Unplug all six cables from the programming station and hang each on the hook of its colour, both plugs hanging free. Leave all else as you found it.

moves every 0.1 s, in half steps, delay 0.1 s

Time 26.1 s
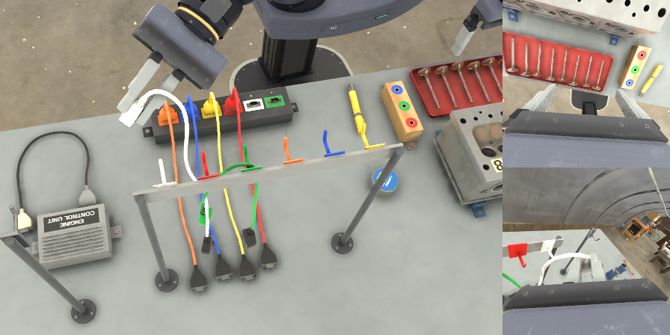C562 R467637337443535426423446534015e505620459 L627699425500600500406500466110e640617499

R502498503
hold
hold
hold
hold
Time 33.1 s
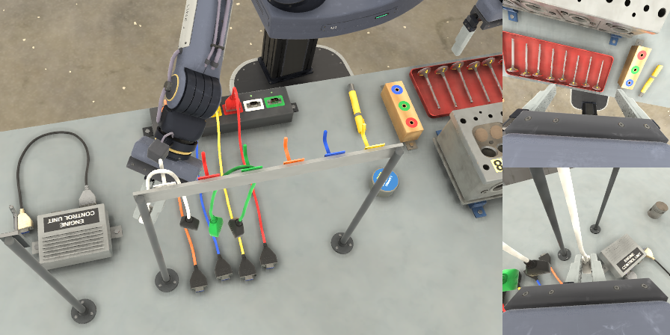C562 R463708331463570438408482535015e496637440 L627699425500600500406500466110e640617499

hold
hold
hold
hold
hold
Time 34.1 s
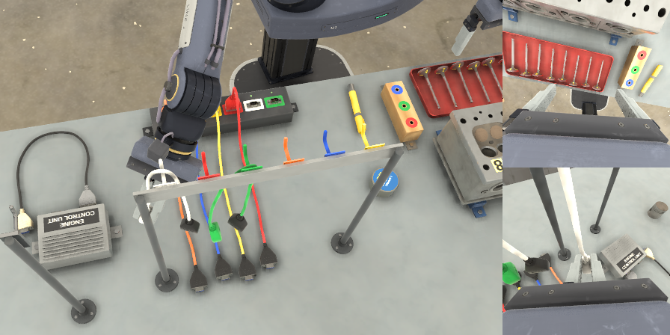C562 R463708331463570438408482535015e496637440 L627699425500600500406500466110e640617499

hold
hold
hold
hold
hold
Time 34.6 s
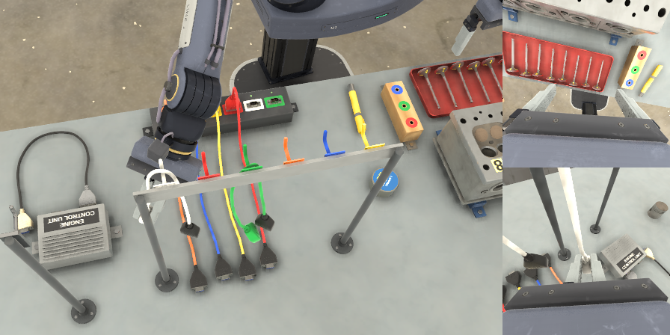C562 R463708331463570438408482535015e496637440 L627699425500600500406500466110e640617499

hold
hold
hold
hold
hold
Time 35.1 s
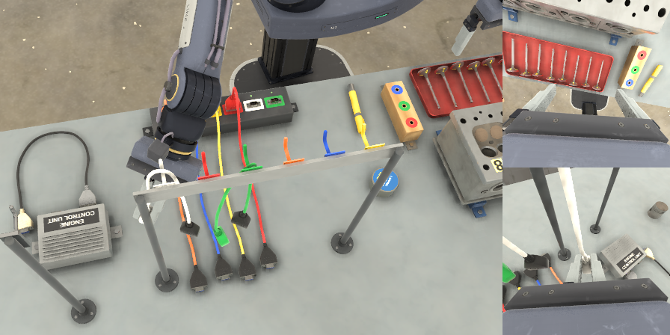C562 R463708331463570438408482535015e496637440 L627699425500600500406500466110e640617499

hold
hold
R499498503500500500530
hold
hold
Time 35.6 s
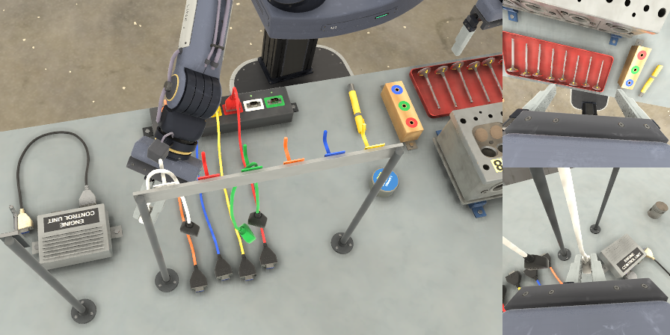C562 R463708331463570438408482535015e496637440 L627699425500600500406500466110e640617499

R502496503
hold
hold
hold
hold
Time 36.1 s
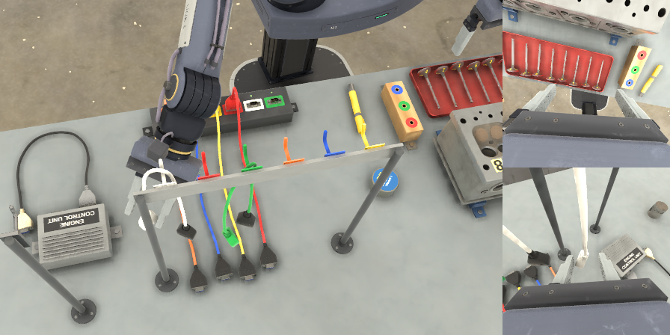C562 R463707331464570438408482535045e496637440 L627699425500600500406500466110e640617499

R503494508502500499500
R508484523508502495500
R516474547512506490500
R533466572516512487500
R547466589516520485500
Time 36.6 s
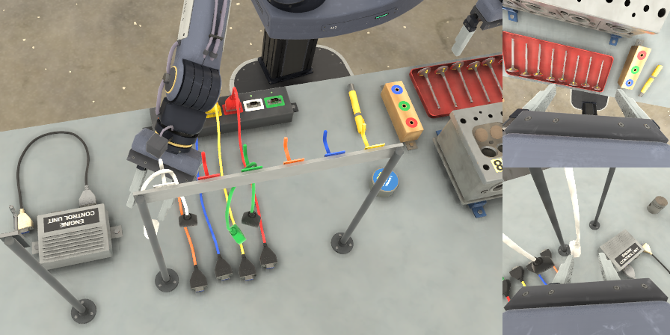C562 R464706334465573441408484535045e495635443 L627699425500600500406500466110e640617499

R560474595510530486500
R566486593503538491500
R568490589502540492500
R568490589499540491500
R567492588499540491500
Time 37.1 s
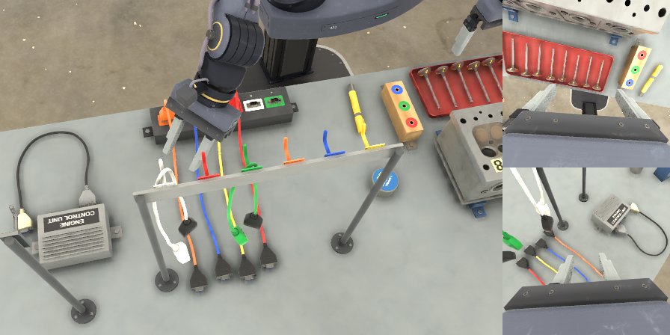C562 R479700358460581457419491558045e502622456 L627699425500600500406500466110e640617499

R571492590500542493500
R571490590500542493500
R571490590500540493500
R572492591499540491500
R568496589500540493500
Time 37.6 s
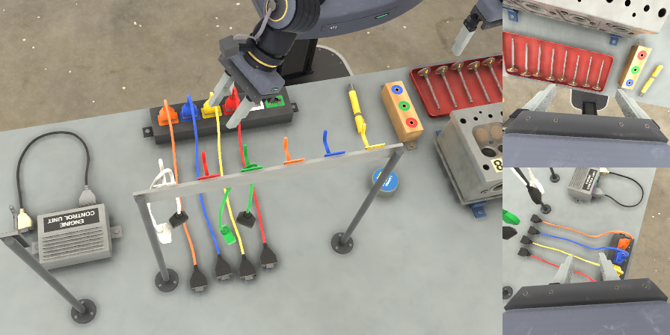C562 R495698378454584470441496581045e506617467 L627699425500600500406500466110e640617499

R563506588498540497500
R551524581497536502497
R523552564494528513500e513506477
R499576546494520523495
R480586528491512527500
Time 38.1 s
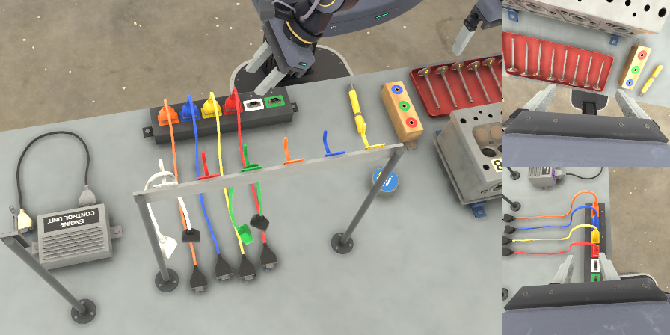C562 R511703401446583485473500596043e507615469 L627699425500600500406500466110e640617499

R468578514492504524496
R460564505497502517500
R457548500498502508497
R462536496
R469522496
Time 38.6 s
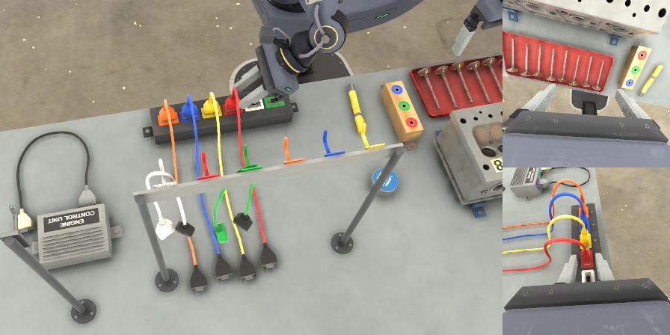C562 R503721405431571485479500598033e514620455 L627699425500600500406500466110e640617499

R484510498
hold
hold
R501496502500500500467
hold
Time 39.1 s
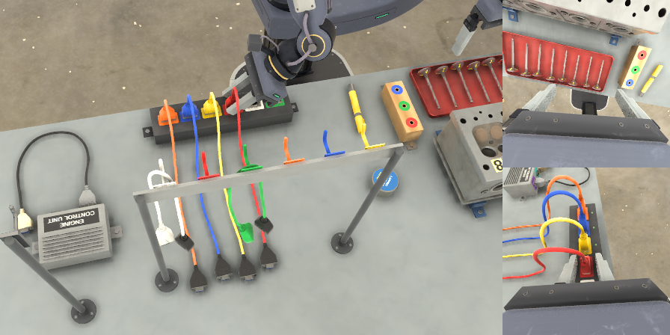C562 R498725404431571485479500598033e514621453 L627699425500600500406500466110e640617499

R501498502
hold
hold
hold
hold
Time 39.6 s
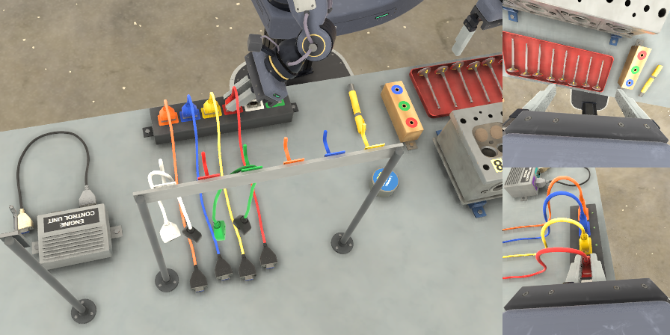C562 R498725403431571485479500598015e514621453 L627699425500600500406500466110e640617499

hold
hold
hold
hold
hold
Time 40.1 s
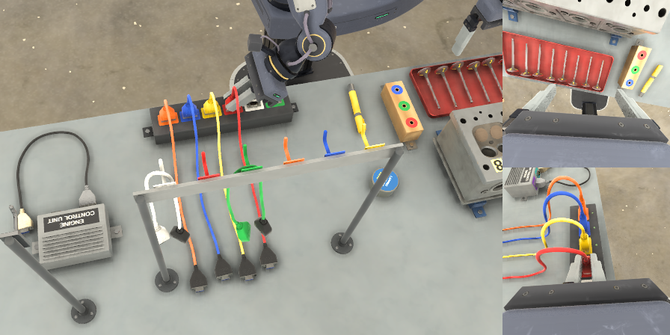C562 R498725403431571485479500598015e514621453 L627699425500600500406500466110e640617499

hold
hold
hold
hold
R501488504
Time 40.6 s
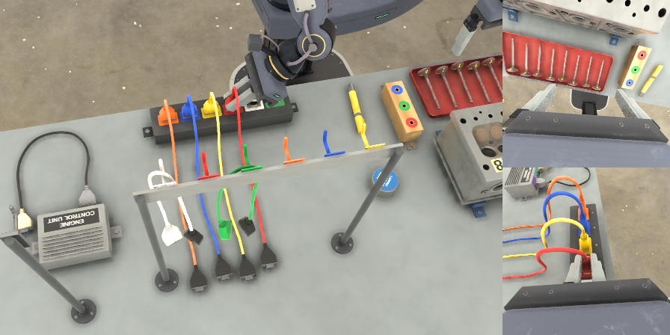C562 R498725403431571485479500598015e514621453 L627699425500600500406500466110e640617499

R501476504
R501454504
R501432502499498503500
R501420483503490505500
R499412462510484508500
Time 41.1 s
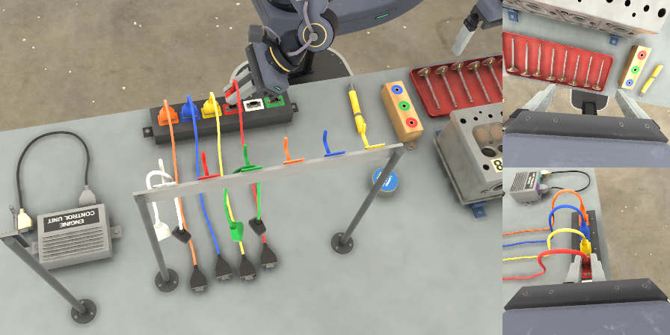C562 R498717404431571484478500598015e511618459 L627699425500600500406500466110e640617499

R501406447514478510500
R500406438515472512500
R500406435515468512500
R500408435513468513500
R501406432513468513500
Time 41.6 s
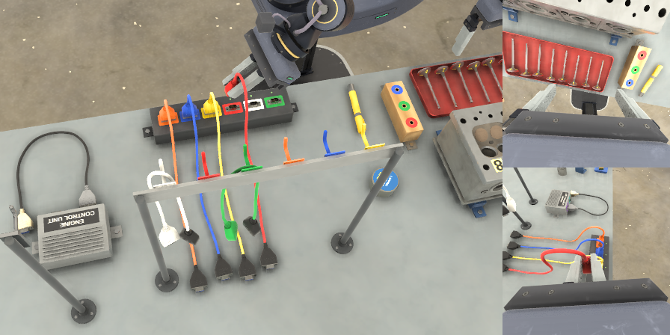C562 R498694390430568478459486590015e509617465 L627699425500600500406500466110e640617499

R502410434515470512500
R502408434516470513500
R500410435516468513500
R500410435515468512500
R498410435513468513500
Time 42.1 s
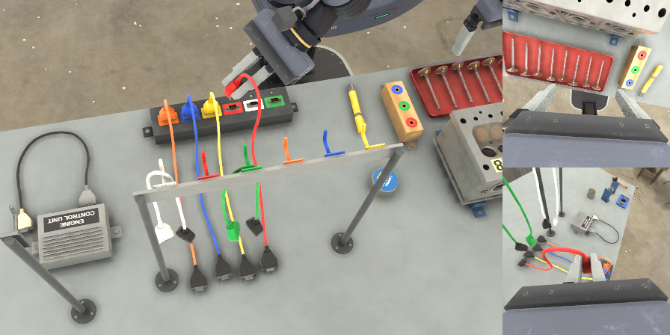C562 R498670372430564468438469572015e511617462 L627699425500600500406500466110e640617499

R494414437512470514500
R490422442509470513500
R482434447504472514500
R475444454502476513500
R470456462499478513500
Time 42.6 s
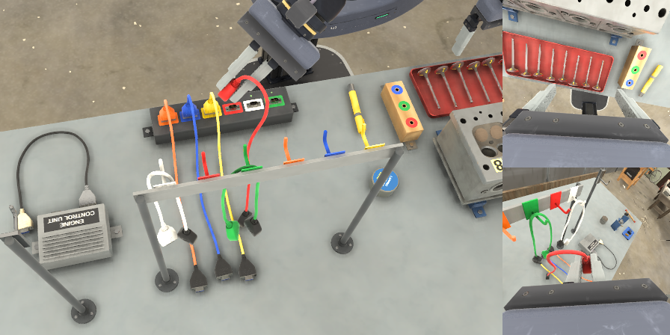C562 R496649355434560456426455550015e513619457 L627699425500600500406500466110e640617499

R469464468496480512500
R466472474493484512500
R467478479492486510500
R467480479491486508500
R468482480491486508500
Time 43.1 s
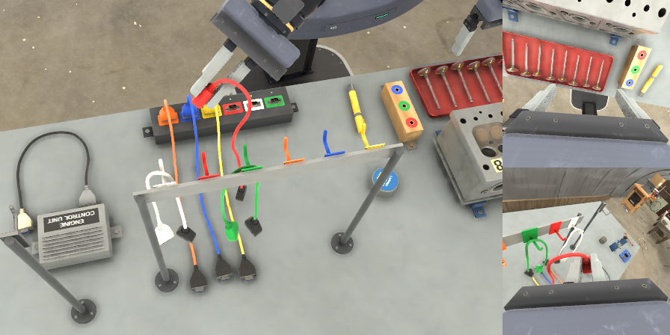C562 R488642347436553445424449539015e511620456 L627699425500600500406500466110e640617499

R469482482493486507500
R474486486494488509500
R486490493
hold
hold
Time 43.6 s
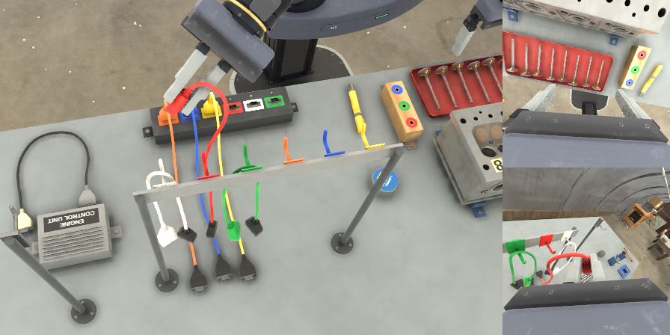C562 R481638342439545434423445534015e508620458 L627699425500600500406500466110e640617499

hold
hold
hold
R501498504
hold
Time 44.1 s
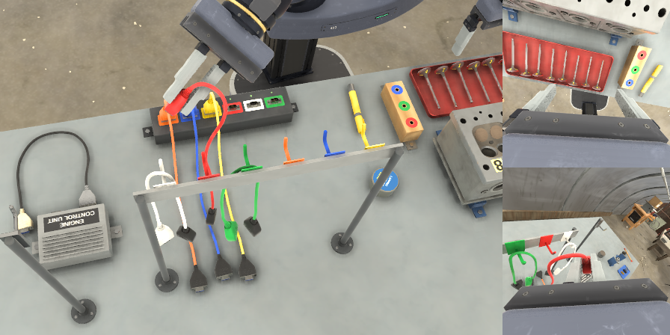C562 R480638342439545434423445534015e508620458 L627699425500600500406500466110e640617499

hold
hold
hold
hold
hold
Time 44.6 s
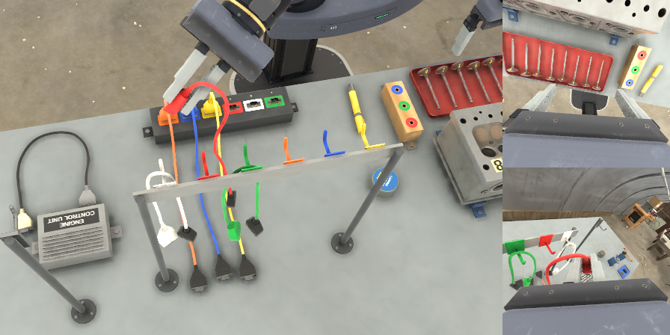C562 R480638342439545434423445534015e508620458 L627699425500600500406500466110e640617499

hold
hold
hold
hold
hold
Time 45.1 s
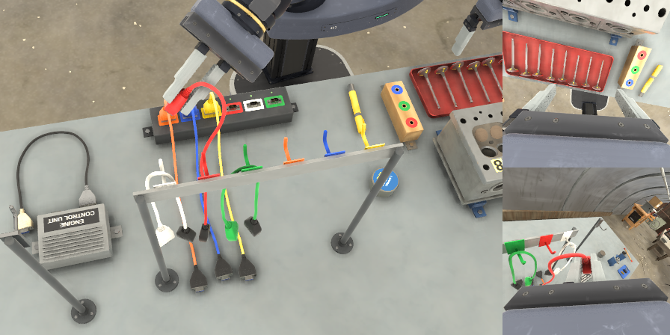C562 R480638342439545434423445534015e508620458 L627699425500600500406500466110e640617499

R503496483498496501500
R504496459497490502500
R505498439496486505500
R503496428494484506500
R493494428493482507500
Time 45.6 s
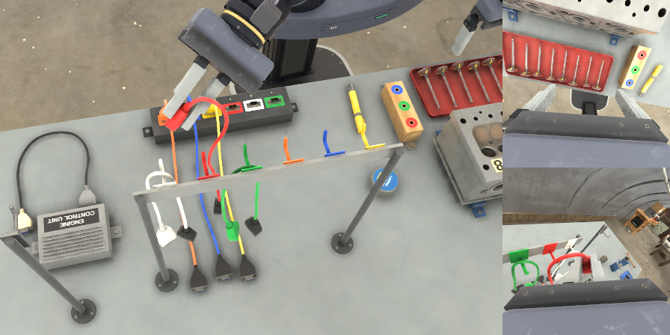C562 R481638336442543431422445531015e509623453 L627699425500600500406500466110e640617499

R480492434492480505500
R456494455492480503500
R433496475494482502500
R421496504497484502500
R427498527498488501500
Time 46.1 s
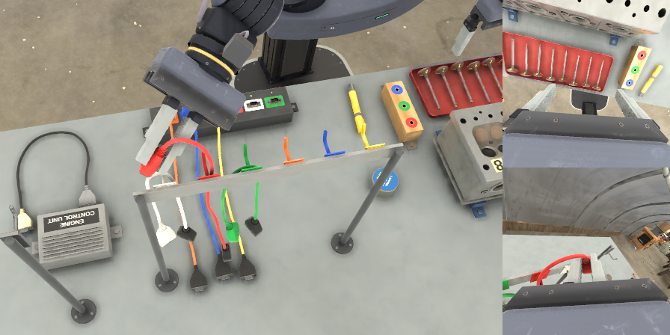C562 R472637319453537420421443520015e505630443 L627699425500600500406500466110e640617499

R438502555503494498500
R456516572509500496500e469472561
R477544568512504492500
R491578549511508488500
R501602528511510483500
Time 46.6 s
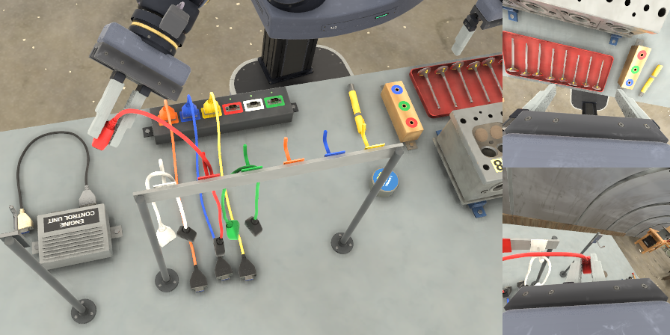C562 R458642331457541419419444515015e496625456 L627699425500600500406500466110e640617499

R509608513511510481500
R515608509511512481500
R522610507508512480500
R529606505506512480500
R535604503505514478500
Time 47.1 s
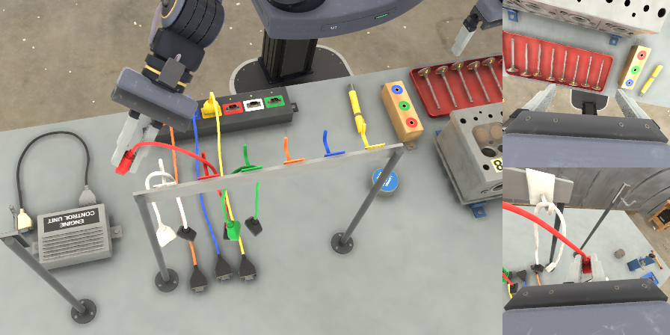C562 R461670335458555428412457519015e496626454 L627699425500600500406500466110e640617499

R542602501505516478500
R547602503503516476500
R547596503503514476500e510522465
R542586501503514479500e507524467
R532566501502512484500
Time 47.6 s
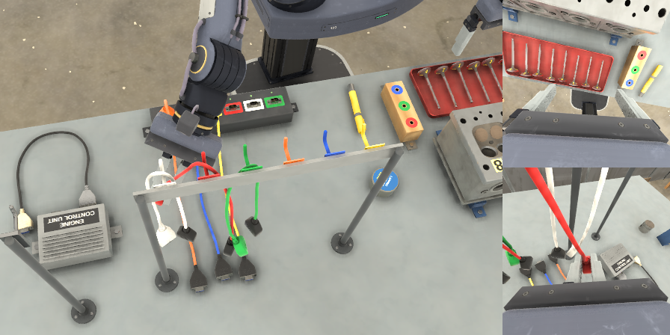C562 R472697335461566435408475529015e500630446 L627699425500600500406500466110e640617499

R523542502501506490500
R514520503500502493500
R505504504
R502498503500500500500
hold
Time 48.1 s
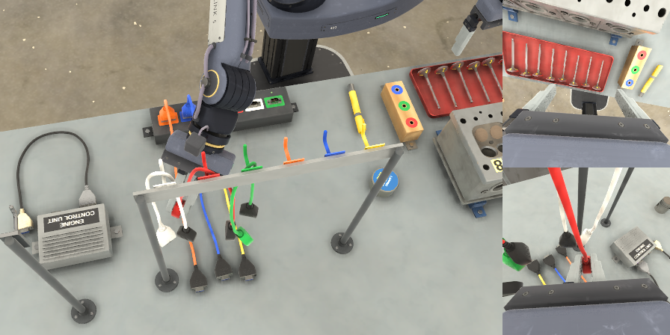C562 R476708334464570438408483535015e501633442 L627699425500600500406500466110e640617499

hold
hold
hold
hold
hold
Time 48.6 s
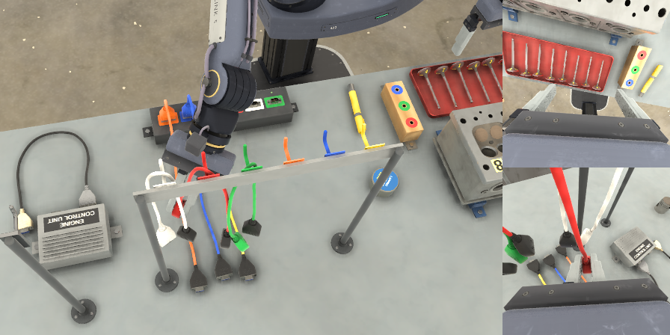C562 R477708334464570438408483534015e501633442 L627699425500600500406500466110e640617499

hold
hold
hold
hold
hold
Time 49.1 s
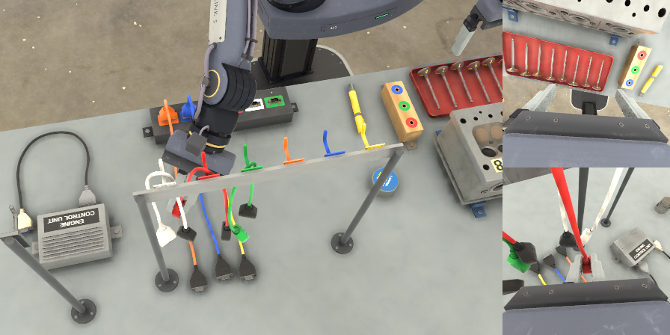C562 R477708334464570438408483534015e501633442 L627699425500600500406500466110e640617499

R501498502500500500530
hold
hold
hold
hold
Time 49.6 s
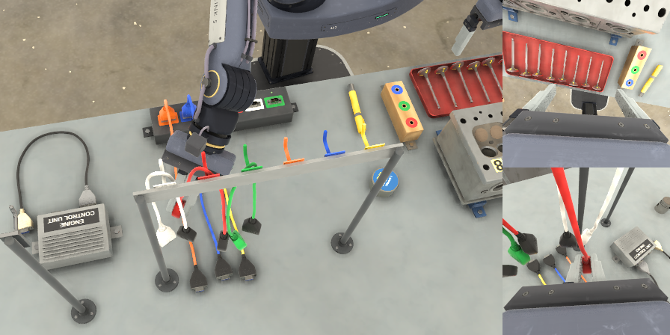C562 R477708334464570438408483534022e501633442 L627699425500600500406500466110e640617499

hold
hold
hold
R503492512502502499500
R507482529508502495500
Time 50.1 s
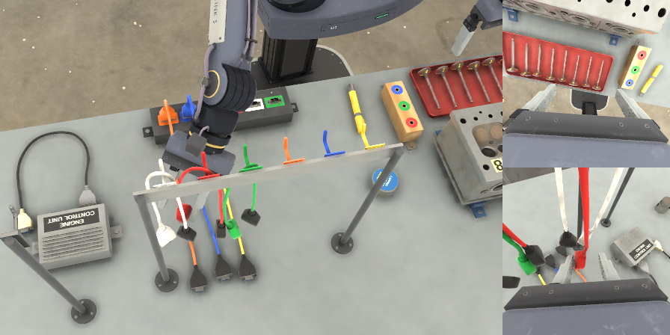C562 R477708334464570438408483534045e501633442 L627699425500600500406500466110e640617499

R517470551514506488500
R526464576516514485500
R532468589515524486500
R534478588508532487500
R533488583503538491500
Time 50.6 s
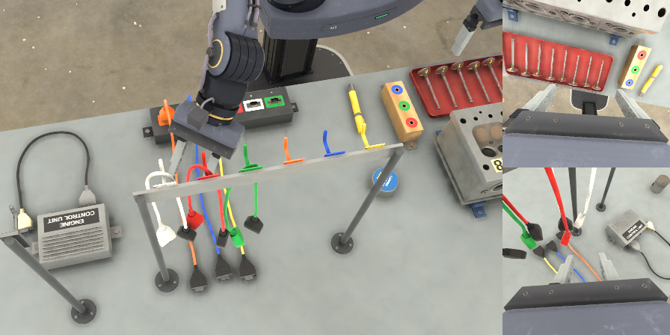C562 R481701349465579449410487542045e500626451 L627699425500600500406500466110e640617499

R531492580500540493500
R532490582500542493500
R532490582499540491500
R534490581499540491500
R534492581500540493500
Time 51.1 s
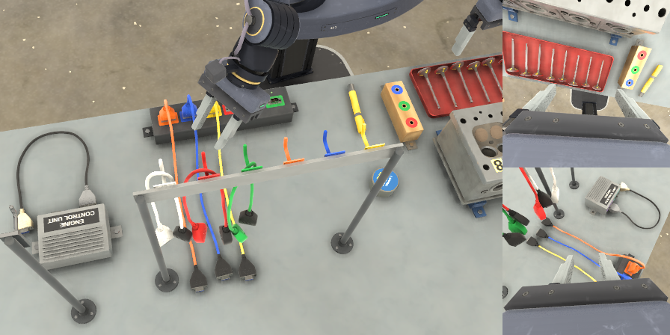C562 R490699369457582463429494570045e504619462 L627699425500600500406500466110e640617499

R534492581500540493500
R533492579499540491500
R531498580500540493500
R529508581498540497500
R516530571496534505497
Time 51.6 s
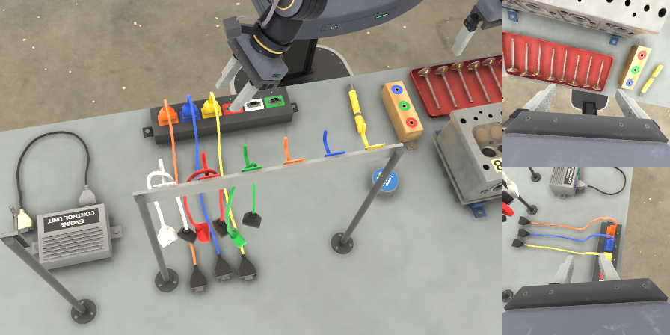C562 R498697390453585479458499591045e504616470 L627699425500600500406500466110e640617499

R497558554494526516500
R480580539493518526495
R470586524493510529500
R466576510494504523495
R459562503495502515500e511522447
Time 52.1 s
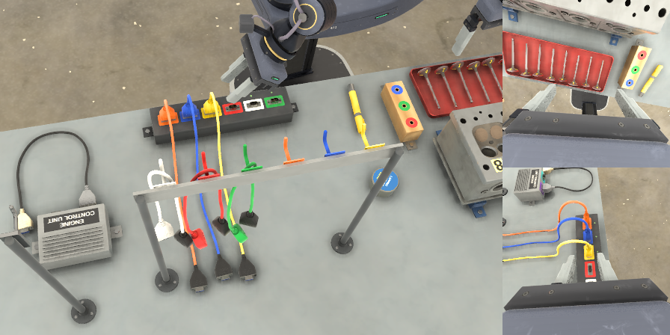C562 R497713402436576486478500597040e508617464 L627699425500600500406500466110e640617499

R458546499497500507497
R462532496
R475518498
R488506500
hold
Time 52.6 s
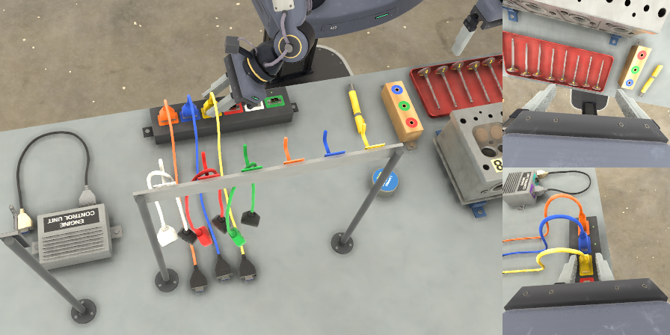C562 R487725402431571485478500598033e509621455 L627699425500600500406500466110e640617499

hold
R501498502500500500467
hold
hold
hold
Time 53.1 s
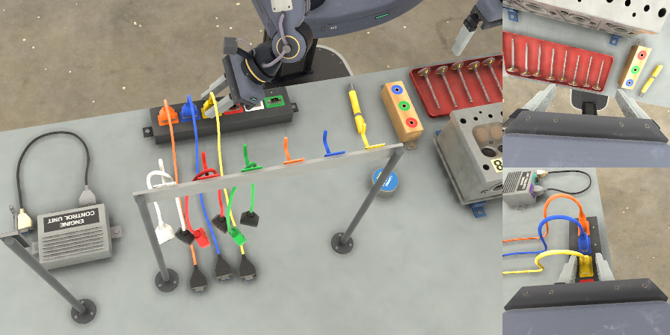C562 R487725401431571485478500598033e509621455 L627699425500600500406500466110e640617499

hold
hold
hold
hold
hold
hold
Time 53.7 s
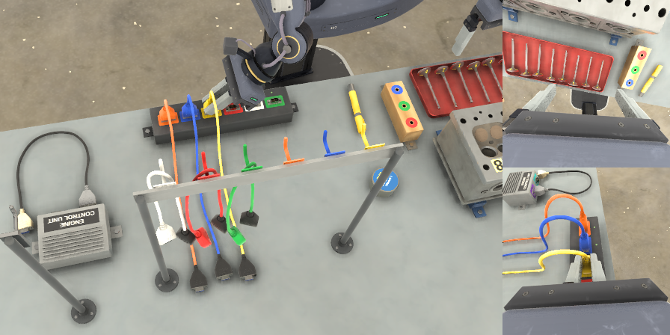C562 R487725401431571484478500598015e509621455 L627699425500600500406500466110e640617499

R501488504
R501476504
R501454504
R501432502499500503500
R505420485503492505500
R507410464508484509500
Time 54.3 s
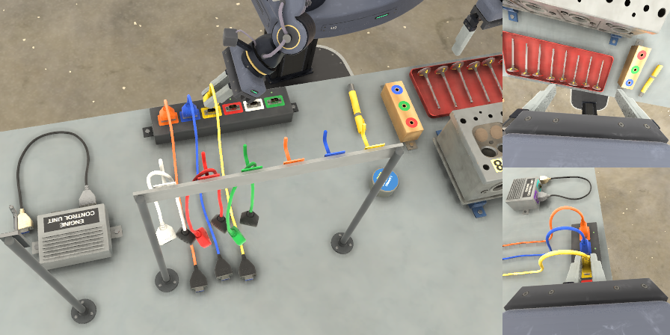C562 R487717401431571485478500598015e507619461 L627699425500600500406500466110e640617499

R510408450514476510500
R514406441515472512500
R514406438515470512500
R513406436515468512500
R513408436515468512500
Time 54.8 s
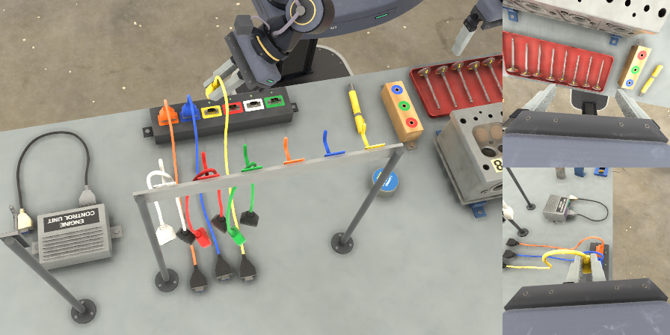C562 R490694388430567478459486590015e507617466 L627699425500600500406500466110e640617499

R513408436516468513500
R516408437516468513500
R518406436515468512500
R518408436515468512500
R519408437514468515500
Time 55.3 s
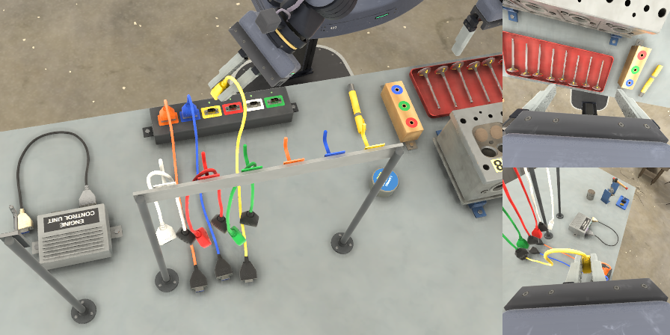C562 R493670371431564467438469572015e509617463 L627699425500600500406500466110e640617499

R530412444512470514500
R541422454510472512500
R554432465509474513500
R566444476506476513500
R575456487502480511500
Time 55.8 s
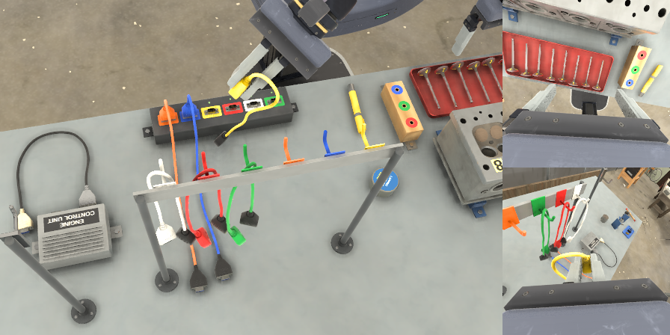C562 R502649357434561457426455549015e515620456 L627699425500600500406500466110e640617499

R576466496498484508500
R573476502498488508500
R574482507497490507500
R574484507497490507500
R571484506497490507500
